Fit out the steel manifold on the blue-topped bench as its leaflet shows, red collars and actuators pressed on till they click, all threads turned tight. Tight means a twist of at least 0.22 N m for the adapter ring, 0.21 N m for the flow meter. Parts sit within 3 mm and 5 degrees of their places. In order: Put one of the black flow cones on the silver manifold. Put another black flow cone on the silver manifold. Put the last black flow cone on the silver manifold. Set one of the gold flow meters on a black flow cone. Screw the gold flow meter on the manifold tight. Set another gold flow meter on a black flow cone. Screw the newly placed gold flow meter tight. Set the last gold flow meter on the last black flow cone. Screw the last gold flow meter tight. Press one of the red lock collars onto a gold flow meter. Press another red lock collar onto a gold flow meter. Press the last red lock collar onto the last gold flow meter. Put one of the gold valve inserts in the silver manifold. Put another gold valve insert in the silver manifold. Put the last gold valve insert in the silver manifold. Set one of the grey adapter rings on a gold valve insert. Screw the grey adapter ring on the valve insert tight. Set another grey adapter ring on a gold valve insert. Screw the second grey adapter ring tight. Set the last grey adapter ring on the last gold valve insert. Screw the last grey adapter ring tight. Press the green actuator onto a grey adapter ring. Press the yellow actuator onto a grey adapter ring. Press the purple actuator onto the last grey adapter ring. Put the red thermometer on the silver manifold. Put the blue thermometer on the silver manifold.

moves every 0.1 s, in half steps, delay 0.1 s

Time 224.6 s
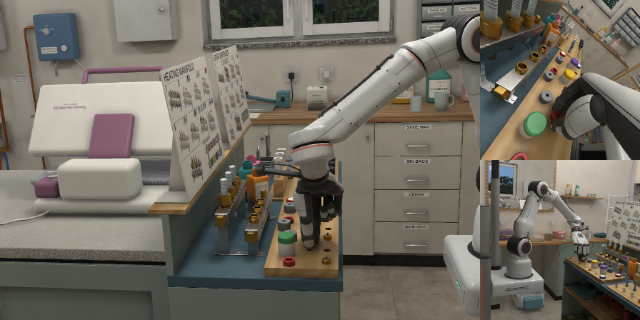C514 R539631571501600500520500598018t521543677i534583678m509582678r486557590l470556581e624516560

Rt503527492i498488496m499488495r500500496l501501497
Rr500501496l501501497
R503500503r500501496l500501497
R501494503r500501496l500501497
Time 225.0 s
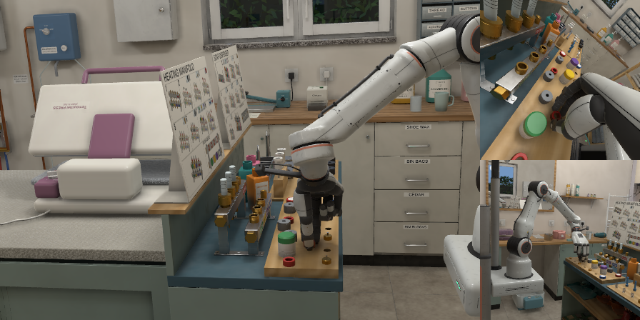C514 R539631571501600500520500598017t521544677i534583678m508582678r486558586l470558577e624516560

R501476503
R502452501t502526492m500488494r500501496l500501497
R502430501
R495416502500498500500
